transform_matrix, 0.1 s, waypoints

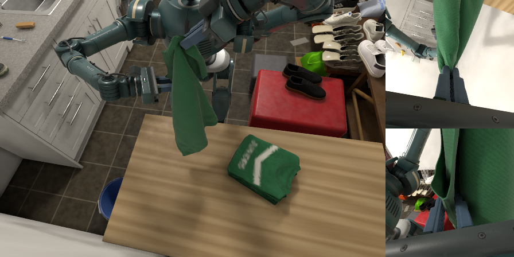R 393 29 1195, -40 89 -21, 91 40 -1, 18. L 434 82 1392, 5 -76 -64, 100 7 0, 3. Base. Camera 837 200 1738, -46 -16 -87, -19 98 -8
right matrix: -0.081 0.915 -0.396 0.393 0.198 0.404 0.893 0.029 0.977 -0.006 -0.214 1.195; gripper: 0.018
left matrix: -0.044 0.998 0.053 0.434 0.642 0.069 -0.763 0.082 -0.765 0.000 -0.644 1.392; gripper: 0.003
base: 0.000 0.000 0.000

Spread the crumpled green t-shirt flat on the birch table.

right matrix: -0.089 0.915 -0.393 0.391 0.195 0.403 0.894 0.029 0.977 0.003 -0.215 1.188
left matrix: -0.044 0.998 0.053 0.434 0.642 0.069 -0.764 0.082 -0.766 0.001 -0.643 1.392; gripper: 0.002
